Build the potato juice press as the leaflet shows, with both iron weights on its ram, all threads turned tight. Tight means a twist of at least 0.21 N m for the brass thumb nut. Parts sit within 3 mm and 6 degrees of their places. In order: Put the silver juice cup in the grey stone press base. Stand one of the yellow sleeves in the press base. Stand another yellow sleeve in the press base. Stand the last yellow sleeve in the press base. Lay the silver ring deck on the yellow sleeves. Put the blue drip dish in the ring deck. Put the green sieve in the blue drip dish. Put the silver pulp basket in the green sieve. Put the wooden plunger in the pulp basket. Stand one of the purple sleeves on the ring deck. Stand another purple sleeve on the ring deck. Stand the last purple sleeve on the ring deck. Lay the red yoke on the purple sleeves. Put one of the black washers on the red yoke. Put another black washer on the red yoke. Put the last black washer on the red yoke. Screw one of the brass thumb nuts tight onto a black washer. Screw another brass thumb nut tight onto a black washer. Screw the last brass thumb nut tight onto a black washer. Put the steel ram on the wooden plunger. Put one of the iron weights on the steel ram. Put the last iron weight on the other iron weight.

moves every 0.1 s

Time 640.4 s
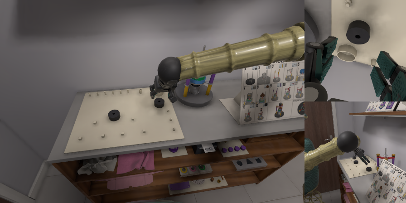C541 R510605379491582557401500485070e628522325 E497541

R498530509e495516513
R498524511e496514511
R499514507
hold
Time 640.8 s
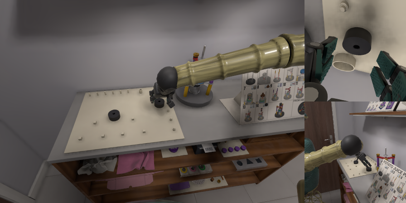C541 R510613383491582557401500485070e626527329 E497541

hold
hold
R499510505
R499519511
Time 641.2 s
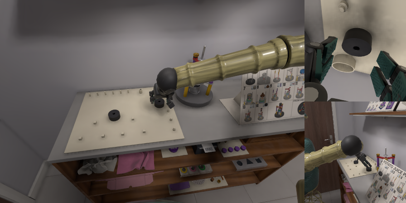C541 R509616384491582557401500485070e626528330 E497541

R498520513
R498516511
R499510506
hold
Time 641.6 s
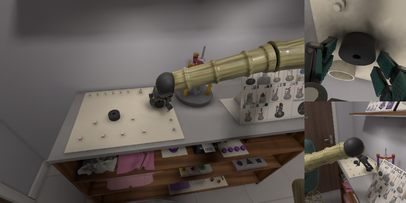C541 R509622388491582557401500485070e624531333 E497541

hold
R500499500500500500474
hold
hold
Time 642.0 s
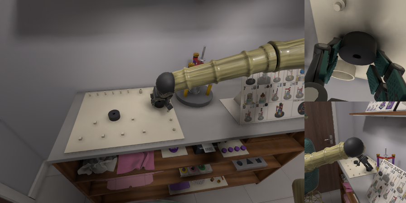C541 R509622388491582557401500485055e624531333 E497541

hold
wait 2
R500487500e503496496
R500473500e504489492
R500463499e504483489
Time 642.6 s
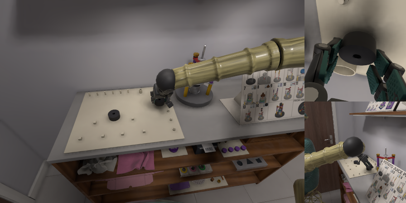C541 R509617388491582556401500485056e625529331 E497541

R500460499e504482488
R502459500e506483486
R506460500
R511459501
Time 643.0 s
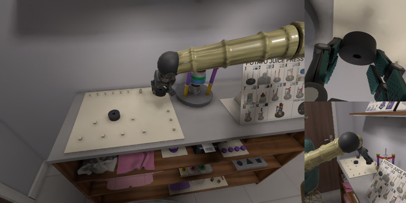C541 R510600388491582557401500485056e628522325 E497541

R515459502
R520460502e518492479
R524461503e521496478
R528461504500501500500e522497477
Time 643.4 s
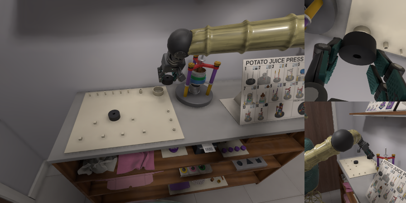C541 R519583389491582557401500485056e636518316 E497541

R531462504e522498476
R532463504e522500475
R534463505e521502476
R534463505500501500500
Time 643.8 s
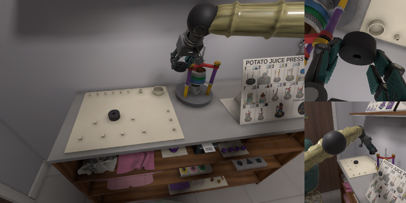C541 R533567392492582556401500486056e645518306 E497541

R534463504
R533464504
R531465504e513503483
R526471504e510504488
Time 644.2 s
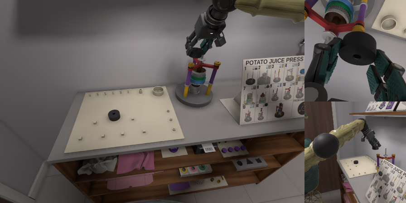C541 R548552394492582556401499486056e653519296 E497541

R519479503501501500500
R510488501
hold
hold
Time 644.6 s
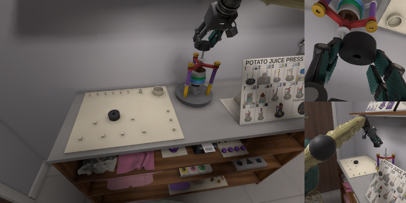C541 R553547394492582557401499487056e655520294 E497541

hold
R505499511
R511499524
R514500531
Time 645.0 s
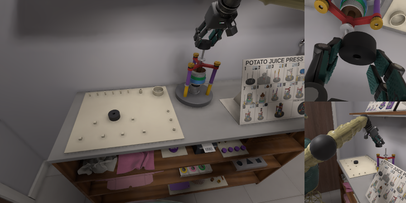C541 R555547400492582557401499487056e654520295 E497541

R514500531e496505510
R511501524
R507504515
R503507506
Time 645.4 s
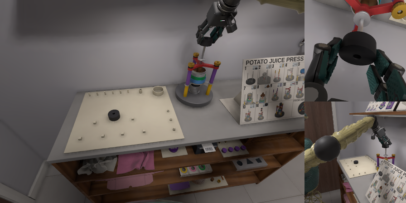C541 R560548410492582557401499487056e653521298 E497541

R500509501
R499513499501500500500
R499517499
R500521499
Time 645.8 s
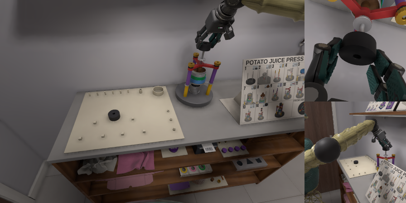C541 R561554411492581558401500487056e654523298 E497541

R500523499e504510502
R499520499e503510503
R499513499
R499505498
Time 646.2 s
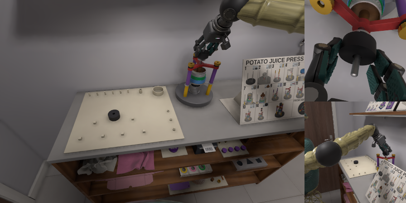C541 R561563411492581558401500487056e655527299 E497541

R499500498
hold
hold
R499501499
R498502499
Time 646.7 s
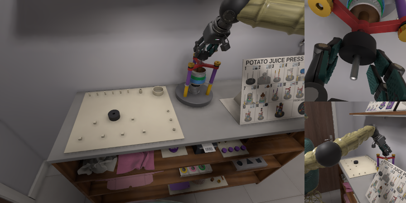C541 R560564411492581558401500487056e655527299 E497541

hold
R498500500500500500514
hold
hold
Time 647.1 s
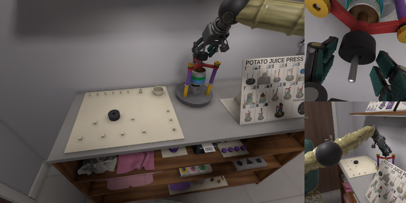C541 R560565411492581558401499487070e655527299 E497541

hold
hold
hold
R501489492
R502477484
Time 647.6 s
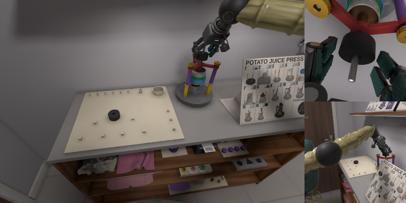C541 R560563410492581558401499487070e656527298 E497541

R502471479
R500474480e503495491
R491485483
R482497484
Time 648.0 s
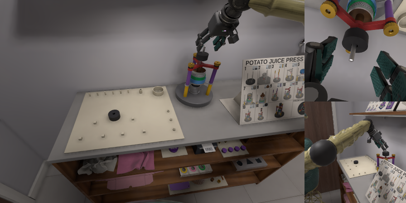C541 R560554401492581558401499487070e657525294 E497541

R470508483
R461516481500500499500e487491513
R457520482e484491517
R457522482e481490518
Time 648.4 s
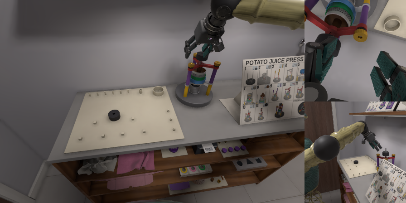C541 R545559394493581558401500487070e652520299 E497541

R457523482e479489519
R456523481e477488520
R456522482499499500500e475488521
R457522482e473489522
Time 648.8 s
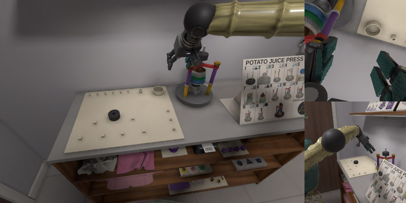C541 R526569386493581558401500487070e641515308 E497541

R457522482e471489523
R457522482e468489524
R456522482e465490524
R457522482e463492524
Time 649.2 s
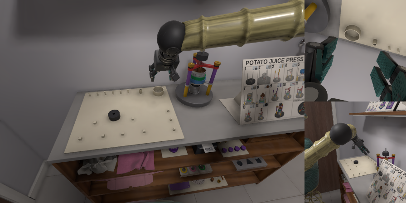C541 R510578379493582557401500487070e627510318 E497541

R457522481500499500500e461493524
R457522481e458493524
R456522482e456495524
R456522482e454496523
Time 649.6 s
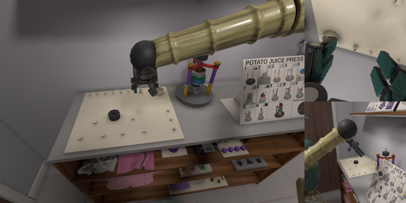C541 R489589370492582557401500486070e608507328 E497541

R457522482e453498522
R457522481e452500521
R457522482e451502519
R457523483500499500500e449504517
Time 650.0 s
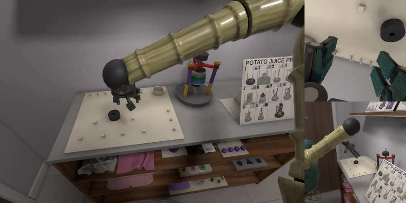C541 R470598362492582557401500486070e586507337 E497541

R458526486e451508517
R462527490e454511516
R473526498500499501500
R484522504
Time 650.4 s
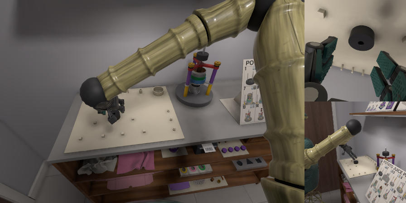C541 R455610358492582557401501485070e566511344 E497541

R494513505
hold
hold
hold
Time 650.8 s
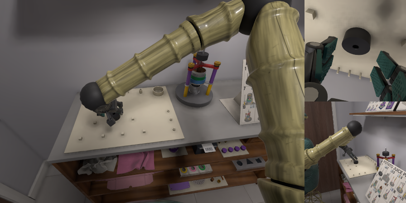C541 R453613359491582557401500485070e564513345 E497541

R500506504
R500512508
R499516510e499513507
R499515510
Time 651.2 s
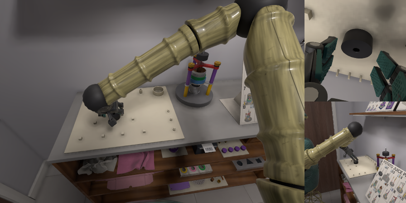C541 R453617362491582557401500485070e563516347 E497541

R499513509
R499510507
hold
R500501501
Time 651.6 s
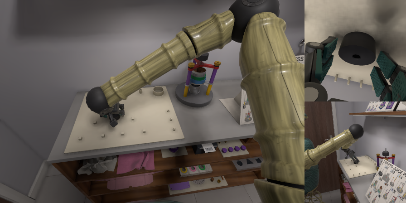C541 R452622365491582557401500485070e563519348 E497541

R500499500500500500474
hold
hold
hold
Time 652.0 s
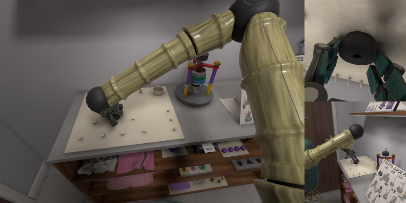C541 R452621365491582557401500485056e563519348 E497541

hold
hold
R500487500
R502473501e510488493
R509463502e520483489
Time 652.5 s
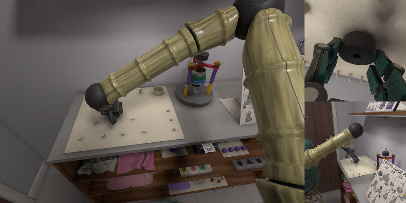C541 R453616365491582557401500485056e565516346 E497541

R517461504e529482487
R526463507
R532467509
R536470510e544490483
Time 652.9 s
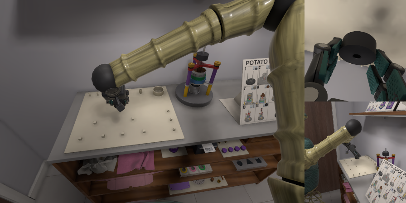C541 R463601368491582557401500485056e580509340 E497541

R539471511e547494482
R542473512e548495480
R543473513e548497479
R543473512e546498477
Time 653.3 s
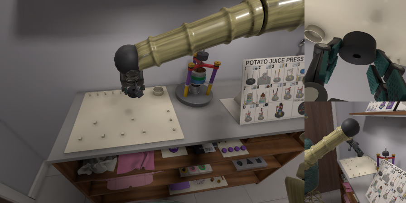C541 R481590373491582557401500485056e601507332 E497541

R543473513e545500476
R543473512e543502476
R543473512500501500500e541503475
R543473512e539505474
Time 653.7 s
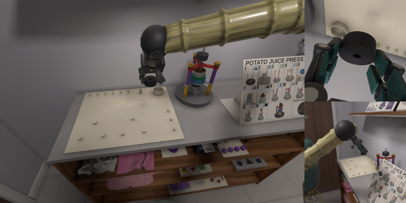C541 R500579379491582557401499485056e620508322 E497541

R543473512e536506474
R542473513e534507475
R542473513e532508476
R542473513e530509476
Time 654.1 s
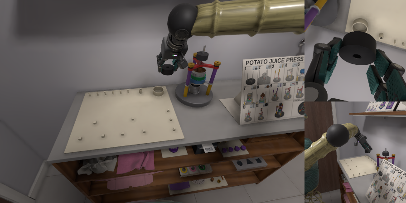C541 R518567385491582557401499485056e636512311 E497541

R543473512e528510477
R543473512e526510477
R542472512e523510479
R541473512e520510481
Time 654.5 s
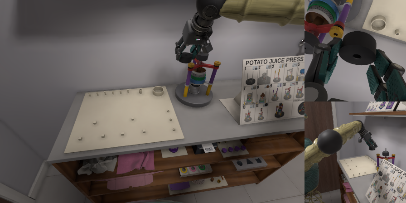C541 R537556390491582557401499485056e648516301 E497541

R540475511e518508481
R533479509e513507486
R523484507
R511491503
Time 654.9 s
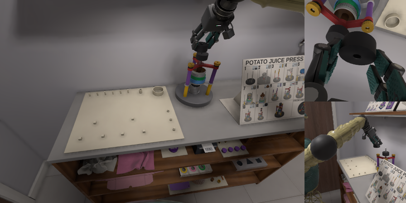C541 R552548395491582557401499485056e654520295 E497541

R503496501
hold
hold
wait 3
R498498498
